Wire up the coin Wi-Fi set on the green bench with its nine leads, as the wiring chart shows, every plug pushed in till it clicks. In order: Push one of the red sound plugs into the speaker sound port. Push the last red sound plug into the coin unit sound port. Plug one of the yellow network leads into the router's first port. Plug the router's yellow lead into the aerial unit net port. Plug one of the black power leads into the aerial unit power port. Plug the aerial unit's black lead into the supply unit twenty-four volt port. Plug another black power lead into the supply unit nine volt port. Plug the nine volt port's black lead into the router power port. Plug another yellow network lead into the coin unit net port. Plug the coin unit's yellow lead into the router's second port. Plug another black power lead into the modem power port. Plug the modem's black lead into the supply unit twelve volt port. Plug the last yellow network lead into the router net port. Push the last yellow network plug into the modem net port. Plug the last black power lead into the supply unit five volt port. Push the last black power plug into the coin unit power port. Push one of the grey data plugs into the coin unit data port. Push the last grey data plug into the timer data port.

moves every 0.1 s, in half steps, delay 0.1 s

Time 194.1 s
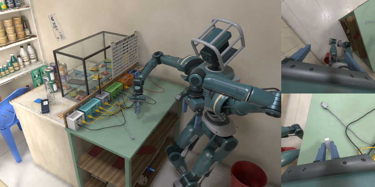C532 R497737568491590458402500520016e546666653 L559661447500600500474500596110e627614415

R505494626500566500500
R503496630500568498500
R503498632500570498500
R506500634500570500500e592478524
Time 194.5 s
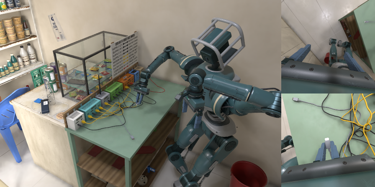C532 R499735596472590467424501565016e568659663 L559661447500600500474500596110e627614415

R506502634502570500500e586484517
R505502632500570500500e573486508
R506502634500570500500e565486504
R507502634502566500500e554492501
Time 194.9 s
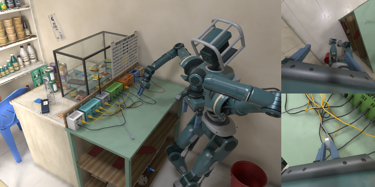C532 R500736625459590485467501594016e585656665 L559661447500600500474500596110e627615415

R507502634502564500500
R506506636500562500500
R506508636500558500500
R505508632502552500500e506502499
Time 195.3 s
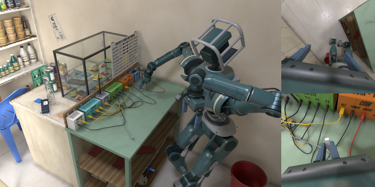C532 R502737654457590505514501599016e592654665 L559661447500600500474500596110e627614415

R501512632502548500500e494506501
R495518625500540500500e480510502
R476532598500528500500e456516502
R462542572502518500500
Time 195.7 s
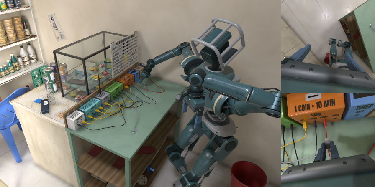C532 R502739679461590517543501590016e591656665 L559661447500600500474500596110e627614415

R458534546
R462520527
R477510514
R488504505500500500500
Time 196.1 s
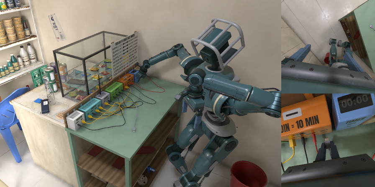C532 R494746691462590521550501587016e579659665 L559661447500600500474500596110e627615415

hold
R498500500
hold
hold
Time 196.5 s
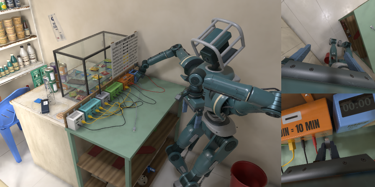C532 R493746691462590521550501586016e577659665 L559661447500600500474500596110e627615415

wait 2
R496500502
R490498505502500502500
R488498505
R488500505
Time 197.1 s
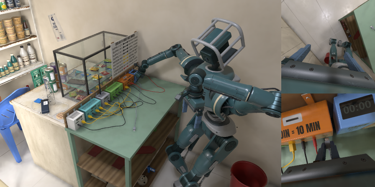C532 R492746692462590522550500587016e576659665 L559661447500600500474500596110e627615415

R490500505
R490498505500500502500
R489498507
R487498507502500504500
